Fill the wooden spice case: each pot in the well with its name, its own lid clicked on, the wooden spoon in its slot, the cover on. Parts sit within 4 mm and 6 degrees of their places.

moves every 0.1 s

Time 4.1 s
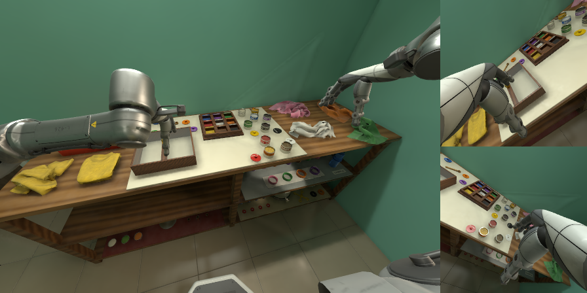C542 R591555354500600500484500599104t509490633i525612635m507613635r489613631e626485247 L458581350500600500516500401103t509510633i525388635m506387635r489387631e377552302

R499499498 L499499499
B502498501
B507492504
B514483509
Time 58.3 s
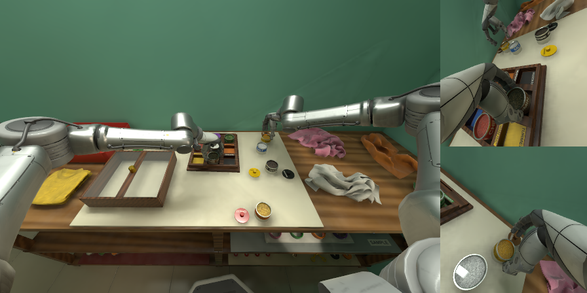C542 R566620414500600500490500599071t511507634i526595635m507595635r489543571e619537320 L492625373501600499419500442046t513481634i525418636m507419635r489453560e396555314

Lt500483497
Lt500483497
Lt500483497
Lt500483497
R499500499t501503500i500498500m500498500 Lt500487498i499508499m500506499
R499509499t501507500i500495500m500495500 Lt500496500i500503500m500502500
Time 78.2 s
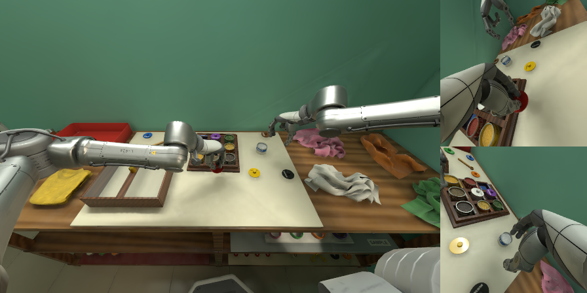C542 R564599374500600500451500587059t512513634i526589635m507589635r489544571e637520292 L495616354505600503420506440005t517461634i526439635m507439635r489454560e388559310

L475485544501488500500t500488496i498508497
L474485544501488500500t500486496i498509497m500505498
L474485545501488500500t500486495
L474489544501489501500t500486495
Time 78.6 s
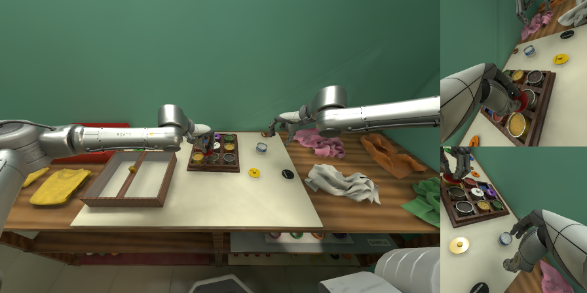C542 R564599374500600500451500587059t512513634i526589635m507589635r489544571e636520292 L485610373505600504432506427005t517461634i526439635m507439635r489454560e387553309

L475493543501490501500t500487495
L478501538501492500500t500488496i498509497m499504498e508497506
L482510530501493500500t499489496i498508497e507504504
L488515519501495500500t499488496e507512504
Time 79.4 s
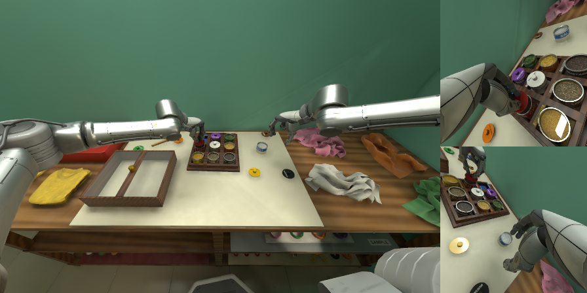C542 R564598374500600500451500587059t512513634i526589635m507589635r489544571e637519292 L474615392503600505444506417005t517460634i526439635m506439635r489454560e390555311

Lt499487496m500504498
Lt499488496i498509497
Lt499487496i498510497m500505498
L500500499t499486495
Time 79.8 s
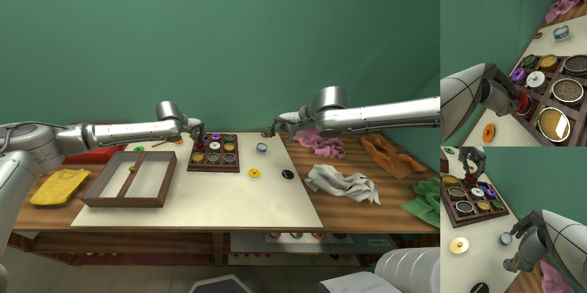C542 R564599374500600500451500587059t512513634i526589635m507589635r489544571e636520292 L474616392503600506444506418005t517461634i526439635m506439635r489454560e390556311

L499503499t499486495
L499506499499500500500t499488496i498509497m500504498
L499508499t499490496i498508497m500503498
L499508499t498491497i498507497m500502499
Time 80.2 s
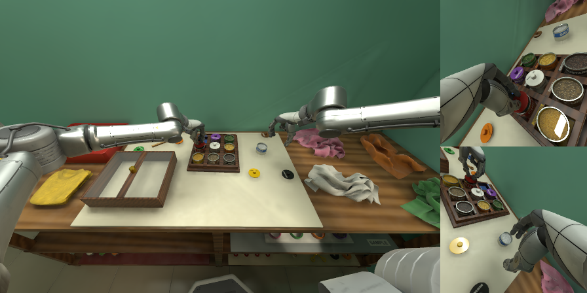C542 R564599374500600500451500587059t512513634i526589635m507589635r489544571e637520292 L474618392503600505444506417005t517461634i526439636m506439635r489454560e391558311

L499507499t498492497
L499507498t499488496i498508497m500503499
L500507498t499486495i498509496m500504498
L500510498t499486495
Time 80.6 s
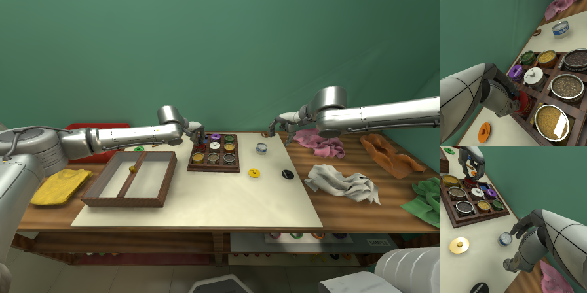C542 R564599374500600500451500587059t512513634i526589635m507589635r489544571e636520292 L474621393503600505444506417005t517461633i525439635m506439635r489454560e391560311

L500513499t499486495i498510496
L499515499t501485495i499509497m500506497
L499516499t501486495
Lt501486495
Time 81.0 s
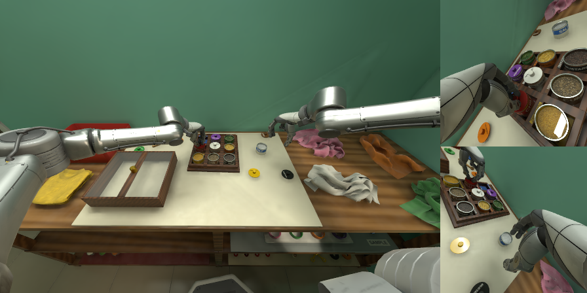C542 R564599375500600500451500587059t512513634i526589635m507589635r489544571e636520294 L474621394503600505444506418005t517460633i526438635m506439634r489454560e391560313

Lt501486496
Lt501486496i498508497
R500501500500501500500t500502500i500498500m500499500 L499514499t501489497i498506498m500505498
R504507495500502500500t501505500i500495500m500495500 L499508499t500496499i499502499m500502499
R509514489501504500500t501509500i500491500m500492500 L499501499t500501500i500499500m500499500
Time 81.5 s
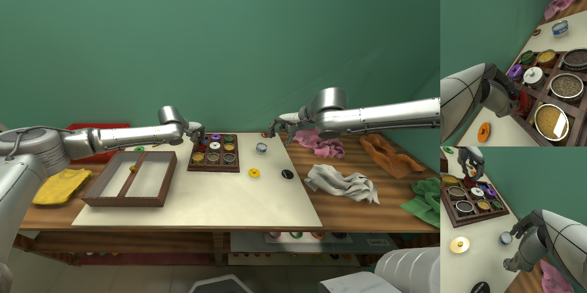C542 R565600374500600500452500588056t513515634i526587635m507587635r489544571e637521293 L474621393503600504444505418005t517460633i526438635m506438634r489454560e392560313

R515523481502506501500t502510500i500490500m500490500 L500499499
R519530474502508501500t500502500i500499500m500499500 L500497499t500501500m500499500
R521534471502510501500t500507499i500497499m500497499r500500499 L498489499t500501500i500499500m500498500
R520535472502510501500t500499500i500497500m500498500r500500501 L493481501t500503500i500497500m500496500
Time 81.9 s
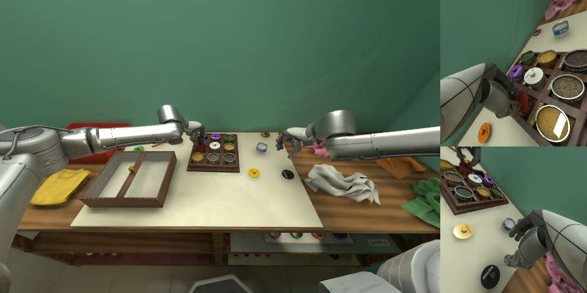C542 R572612364499600503463497593041t514523634i526580635m507580635r489544571e642526284 L474619393503600504444505417009t517462633i526437635m506437634r489454560e391559311

R517532475502509501500t500503500 L480483511t499508500i500491500m500492500r500501503
R514528480502507501500t500499501i500501501m500501501 L466492521t498512501i500489500m500489501r500502506
R509521487501504500500t500507499i500498500m500498500r500500499 L459503527t498509501r500502508e498495499
R505515492500502500500t500499500i500499500m500499500r500499500 L458510528r500501506e500498499
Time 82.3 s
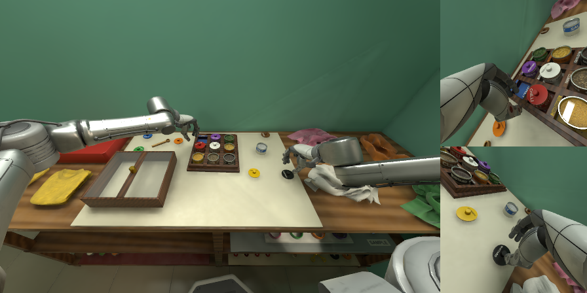C542 R578623357498600506472494596037t514525634i526577636m507578635r489544572e645531280 L464615399503600505444506418028t515471633i526427635m506427635r489455565e389555311

R502508496500501500500t500502500i500497500 L457514528r500501505
Rt500507499i499495499m500496499r500500498 L459515526
Rt500500501i500501500m500499500r500501500 L464515522i499499500
Ri500502500 L470513518
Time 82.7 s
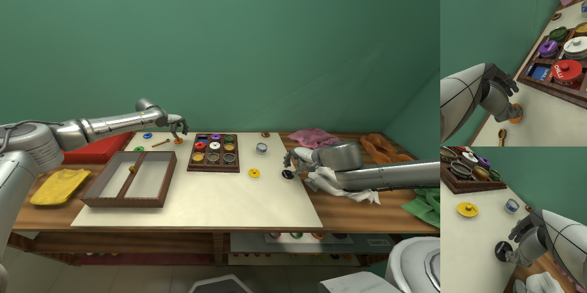C542 R579627355498600506473494596027t515530634i525573635m507575634r489544570e646532280 L446622412504600504444506418033t515474634i526425635m506425635r489457571e391557311

Rt499495501m500501501r500500501 L478511513
L487509508
L493505503
hold
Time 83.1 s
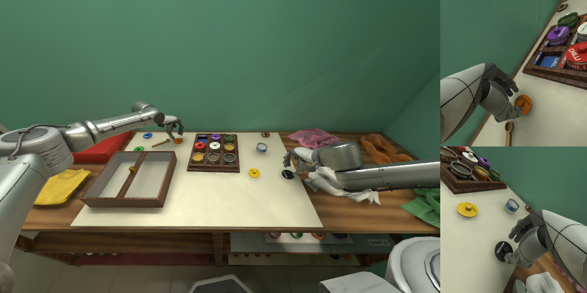C542 R579627355498600506473494596034t514526635i525576635m507576635r489544571e646532280 L439627416504600504444506418033t515474634i525424635m506425635r489457571e393560312

hold
hold
hold
R499508499t501504500i500499500m500498500
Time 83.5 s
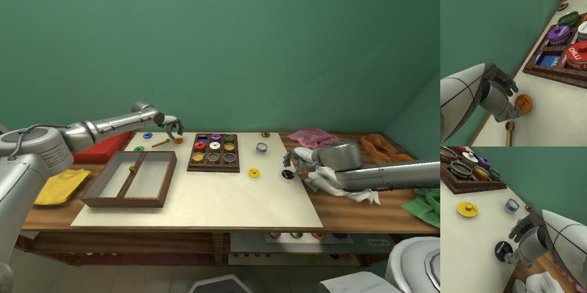C542 R579627356498600506473494596034t514526635i525576635m507576635r489544571e646532280 L439627416503600505444506417033t515474634i525424635m506425635r489457571e393560312

R500516499t501507500i500495500m500495500
R500516499t502510500i500492500m500491500
R500511499t502510500i500490500m500490500
R499506499t501505500i500495500m500495500
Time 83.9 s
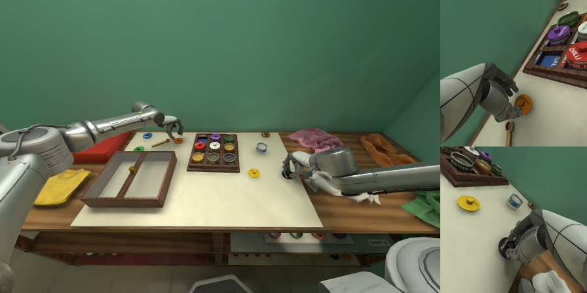C542 R579633356498600506473494596014t516536635i525567636m507566636r489544571e645535282 L439627416503600505444506417033t515474634i525424635m506425635r489457571e393560312

R499503499t501504500i500495500m500495500
Rt500503499i500499499m500498499
Rt501508497i499496498m500496498r500500499
Rt501514495i499493498m499493497r500500497
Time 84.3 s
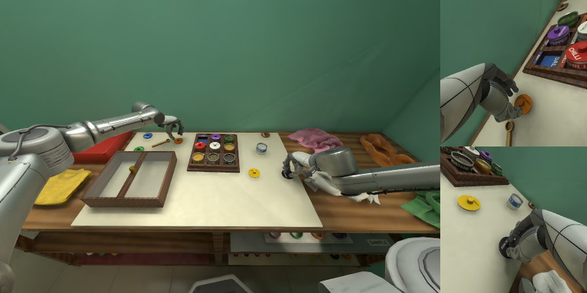C542 R579633356498600505473494596008t517539634i525564635m507563635r489544570e645535283 L439627416503600505444506417033t515474634i525424635m506425635r489457571e393560313

R499501500t502517494i499492498m499492497 L500500499
R497494504t501515495r500500497
R493487510t501514495r500500497
R483483522t501514495i498492497m500495498r500500497e490495521
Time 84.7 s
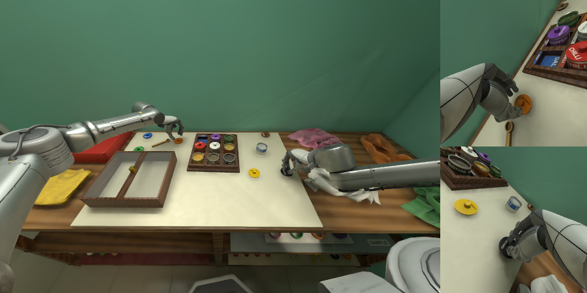C542 R577630359498600505473494596005t517541633i526564635m506561634r489544566e645535284 L439627416503600505444506417033t515474634i525424635m506425635r489457571e393560312

R474483532t501514495r500500497e483497534
R466484537t501514495r500501497e479499541
R460485536t501514495r500501497e476500543
R456484530t500514495r500501497e472499543
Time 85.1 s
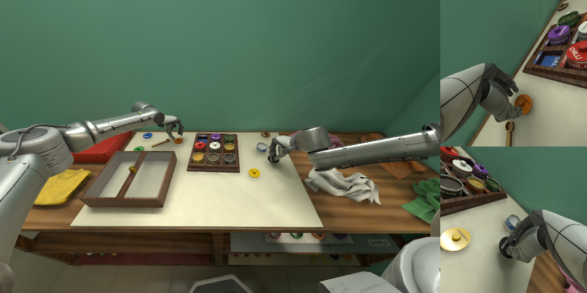C542 R563624374498600505473495596005t517541633i525564635m506561634r489545562e637534298 L439627416503600505444506417033t515474634i525424635m506425635r489457571e393560312

R453483523t500514495i499491497r500501498e470498540
R450482514t500514495e469497537
R447483507t500514495r500502499e468497535
R446483499t500514495e466497533
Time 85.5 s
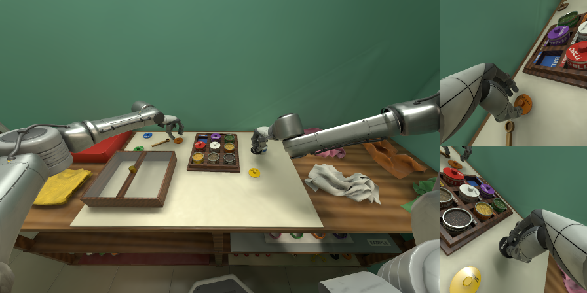C542 R542617380498600505473494596005t517541633i526563635m506561634r489547561e625532314 L439626416503600505444506418033t515474634i525424635m506425635r489457571e393560312

R446485492t500514495e467498530
R448487487t500514495e466498528
R451490485t500514495e465498526
R456494484t500514495e467500523
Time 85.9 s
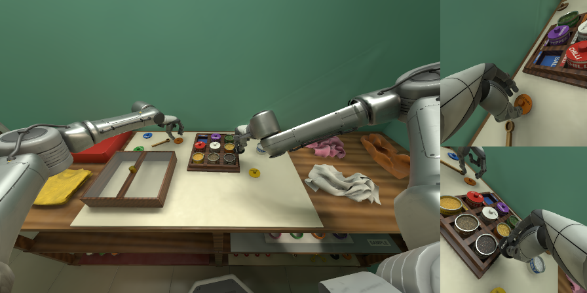C542 R521613375499600506473494596005t517541633i526563635m506561634r489547560e611530325 L440626416503600505444506417033t515474634i525424635m506425635r489457571e393560312

R465500486t500514495m500496498e472504519
R477505490t500514495
R487508494t500514495
R495506497t500514495
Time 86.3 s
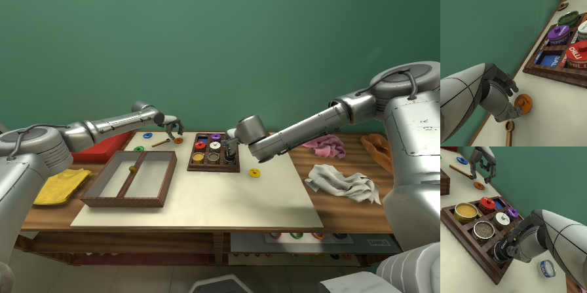C542 R512615371499600506473494596005t517541633i526563635m506561634r489547560e603532331 L440626416503600505444506417033t515474634i525424635m506425635r489457571e393560312

Rt500513495
Rt500513495i498491497
Rt500513495
Rt500513496
Rt499513496
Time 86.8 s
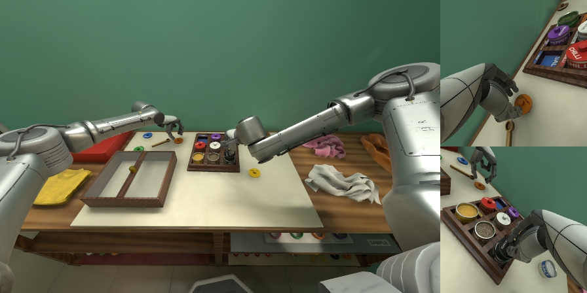C542 R512616371498600506473494596005t517541633i526563635m506561634r489547560e602533331 L440626416503600505444506417033t515474634i525424635m506425635r489457571e393560312

Rt499513496
R501500499t499514495
Rt499514495
Rt499514495
Rt499514495
Rt499514495
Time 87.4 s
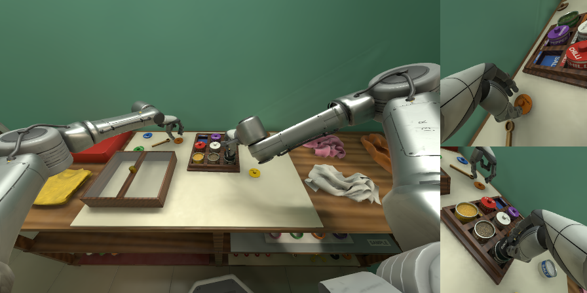C542 R512616371498600506473494596005t517541634i526563635m506561634r489547560e603533331 L440626416503600505444506417033t515474634i525424635m506425635r489457571e393560312

R499501499t499514495
R499504497t499513495
R500507496501500500500t499513495
R500509497t499513495
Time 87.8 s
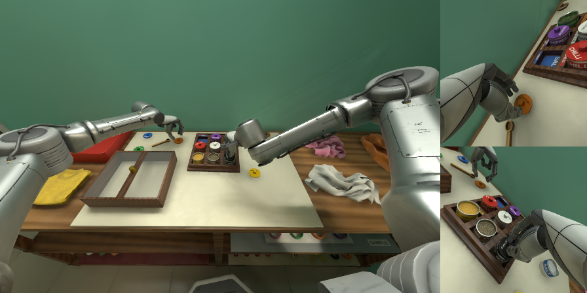C542 R512618371498600506473493596005t517541633i526563635m506561634r489547560e602535331 L440626416503600505444506417033t515474634i525424635m506425635r489457571e393560312

R500508499t499513495
R500507499t499513495
R500507499t499513495i498490496
R500508499t499513496
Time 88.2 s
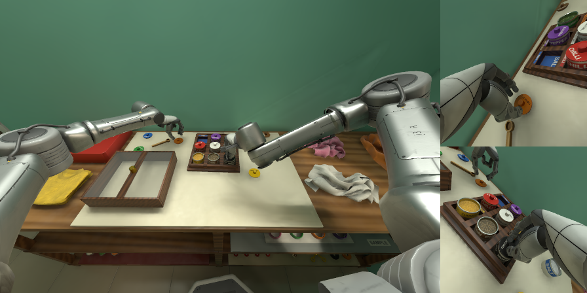C542 R512620371498600507473493596005t517541633i526563635m506561634r489547560e602537332 L440626416503600505444506418033t515474634i525424635m506425635r489457571e393560312

R500511499t499513496
R500514499t499513496
R500516499t501514495i498493498m500495498
Rt501514495
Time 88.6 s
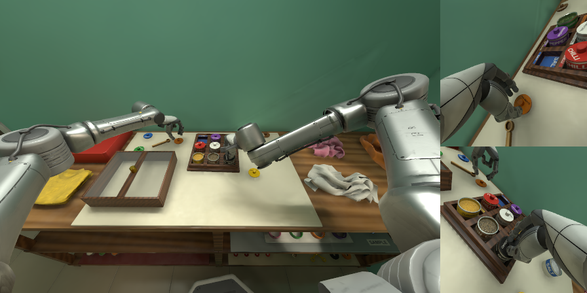C542 R512621372498600507473493596005t517542633i526564635m507561634r489547560e602539333 L439626417503600505444506417033t515474634i525424635m506425635r489457571e393561314

Rt501514496
Rt501513496
Rt501513496
R500511500t500507498i499496499m500497499e495504503 L500504501t500497500i500503500m500503500
R500504500t500500499i501500500m500499500 L500512502t501494500i500506500m500507500
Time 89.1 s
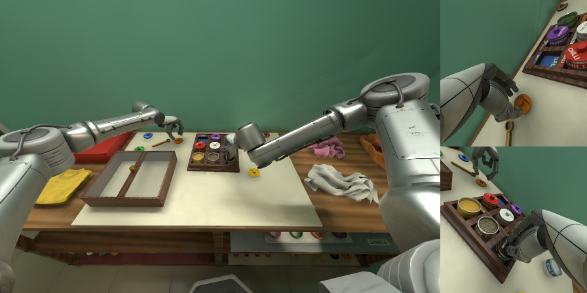C542 R512621372498600507473493596005t517542633i525564635m507561634r489547560e602538333 L439626417503600505444506418033t515474634i525424635m506425635r489457571e394561314

R500500499t500499500i500501500m500501500 L500517502t501491500i500509500m500510500
R500499499 L500514500t502490500i500511500m500510500
R501494498t500499500i499502500m500502500 L500507498501500500500t501492500i500505500m500505500
R504485498i500502500m500502500 L500503497t500497500i500505500m500504500
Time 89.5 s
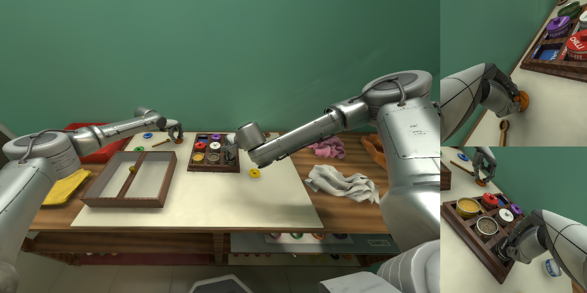C542 R512620371498600506473494596009t517539633i526566635m507563634r489547560e602537331 L440633417504600505444506418011t516463634i525436636m506437635r489457571e395564312

R514478499500501500500t499495500i500505500m500506500 Li500501500m501500500
R530477500499502500500t498490501i500508500m500510501r500498505 Lt500496499i500504499m500503499
R542478501498503500500t498487501i500510500m500512501e531481474 Lt501490496i499507497m500505497r500500497
R548480502498503499500t498487501i500511500m500512501r500499506e533480470 Lt501485495i498509497m499507497
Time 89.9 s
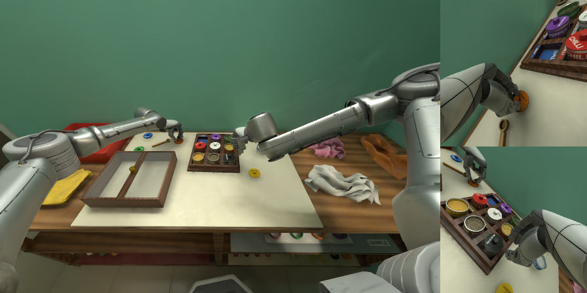C542 R523611371498600505476495597027t515530634i525574635m507573635r489545564e612530324 L440633417504600505444506418007t517461634i526437635m507439635r489457570e395564313

R548482501498503499500t498488500i500510500m500511500r500499506e532483468 L501496498t501486495r500500497
R549482501498503499500t499492500i500506500e531485467 L502486498t501486495i498509497m500505498r500500497e500491502
R548482501498504499500r500499504 L510476495t501487496i499510497r500500497
R549482501498504499500r500499502 L524469490t501487496r500500497
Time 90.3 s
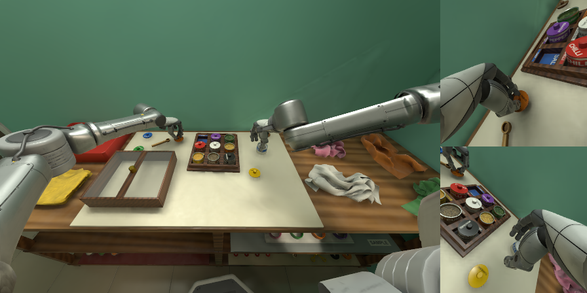C542 R544603372499600502480497598049t513519634i526584635m507583635r489544570e626523309 L441628416503600505444506417005t517460633i526437635m507441634r489457566e394560312

R545484501498503499500 L537470485t501486496r500499497
R540487501499502500500 L544473483t501486495r500499497
R531492501499502500500 L547478482t500486495r500499497
R522497500 L548480481t500487496m500504499r500499498e512488507
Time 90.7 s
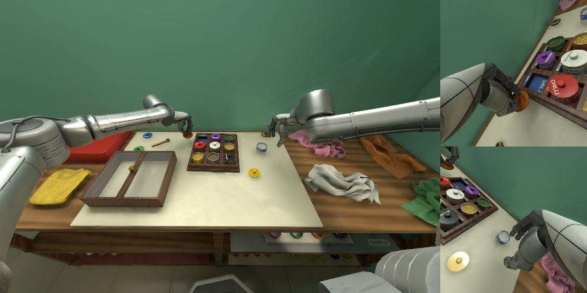C542 R561598373499600500484499599049t513518634i526584635m507584635r489543571e634521297 L458617410503600505444506417004t517460633i527437636m507441634r489456562e394554314

R513500500 L549480481t500488496
L549480481t500489496m500503499r500498499
L549481481t500490496i498508497
L548480481t500492497i498507498m500502499
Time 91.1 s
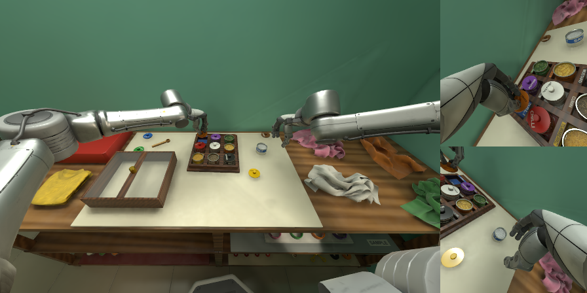C542 R564599373500600500484500599049t513518634i526584635m507584635r489543571e636521294 L479609403503600505444506417005t517460634i527437636m507441634r489454560e400551317

L549482480t500492498m500501500e525492510
Re497499503 L550483481t500489497i498508497m499502499e528491511
L548491481t500488496i498509497m499503499
L547502482t500490496i498507497
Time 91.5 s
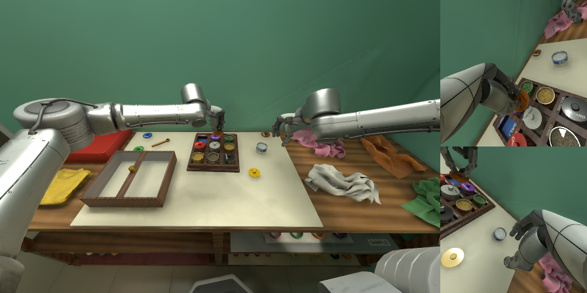C542 R564599373500600500484500599049t513518634i526584635m507584635r489543571e635520294 L500603395503600505444506417005t517460634i526437636m506441635r489453560e410547321

L538517485t500492497m500501499
L524525490t500493498
L511527494t500489497i498508497m500502499
L504522496t500486496i498510497m500503499
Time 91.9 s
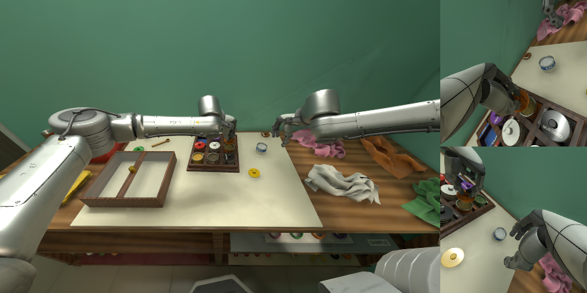C542 R564599373500600500484500599049t513518634i526584635m507584635r489543571e635520295 L512612391503600505444506417005t517461634i526437635m506441634r489453560e418555323

L500513498t501485495
Lt500485495m500504499
L499500499t500488496i498510497m500503499
Lt500491497i498508497m500502499
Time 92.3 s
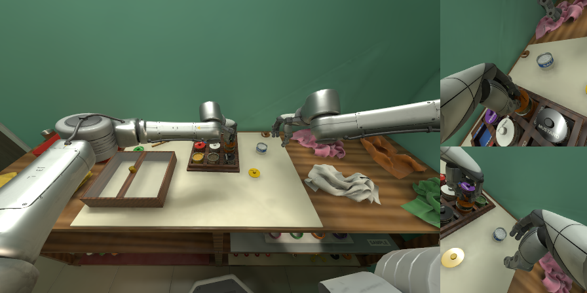C542 R564599373500600500484500599049t513518634i526584635m507584635r489543571e635520295 L512616391503600505444506417004t517460634i526437636m506441635r489453560e418557323

Lt499493498i498507498m500501500
L499499499t499496499i498506498m501500500
Lt499496499i499505498m500499500r500500501
R498498498 Lt499497499m500499500r500501502
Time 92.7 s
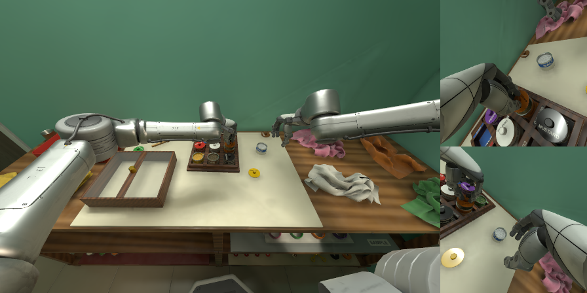C542 R564599373500600500484500599049t513518634i526584635m507584635r489543571e635520295 L512616391503600505444506418006t517461634i526437636m507441635r489453561e418558323

Lt499498499i499504498r500501503
Lt499497499r500501503
Lt499493498i499505499m500501500
Lt500490497i499506498m500502499r500500499
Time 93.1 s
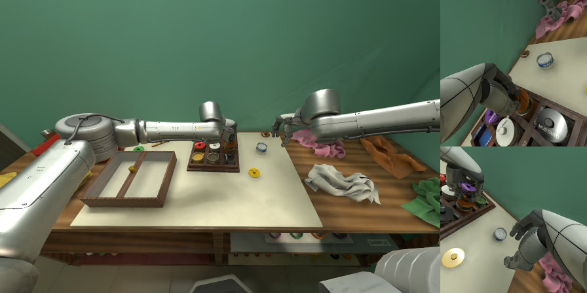C542 R564599373500600500484500599049t513518634i526584635m507584635r489543571e635520295 L512616391503600505444506418007t516462634i526437635m506440635r489455564e418558323

L499500499t500488496i499507498m500503499r500499498
L498503499t500490497m500502499r500499497
L498506500499500501500t499492497
L498508500t499493498e505502501
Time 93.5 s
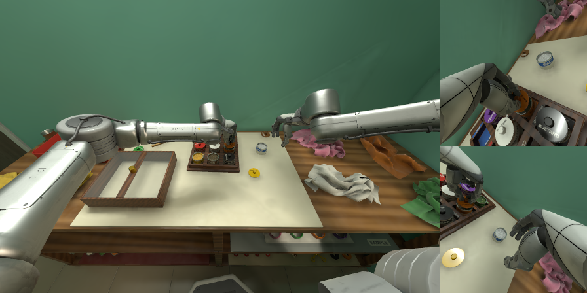C542 R564599373500600500484500599049t513518634i526584635m507584635r489543571e635520295 L512617391503600504444505417005t517461634i526437636m507441635r489454561e419558323

L499508499500500500500t499493498i498506498e504504501
L499507499t499493498m500501500e502505500
L499507499t499492498
L499507499t499492498
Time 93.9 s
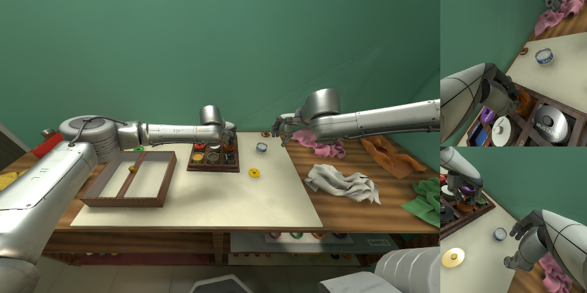C542 R564599373500600500484500599049t513518634i526584635m507584635r489543571e635520295 L512620391503600505444505418006t517461634i526438635m507441635r489454561e419559323

L499511498t499492497
L499514499t499492497i499507498m500502499
L499516499t501491497i499506498m500504498r500500499
Lt501487496i498509497m500506497
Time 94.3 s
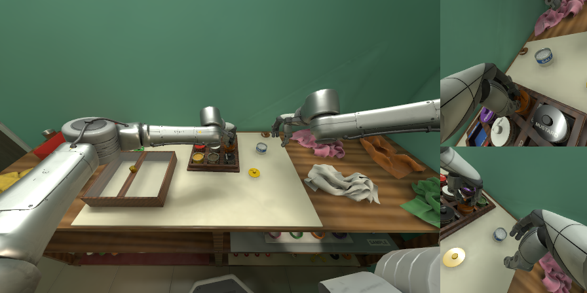C542 R564599374500600500484500599049t513518634i526584635m507584635r489543571e635521296 L512621392503600505444506418005t517461633i526437636m507441635r489454561e420560324

Lt501485496
Lt501485496i498510497
Lt501485496m499506497
R501499501 Lt501489497i499507498m499505498
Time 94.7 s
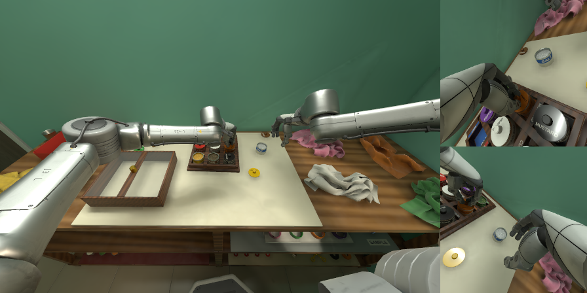C542 R564599374500600500484500599049t513518634i526584635m507584635r489543571e635521296 L512621392503600504444505418005t517460633i526437636m507441635r489454560e420560324

R509498502 L499508499t500496499i499502499m500502499
R519497504 L499501499t500501500i499500500m501499500
R528496505 L499499499i500499500
R531494503 L499497499t500501500i500499500m500499500
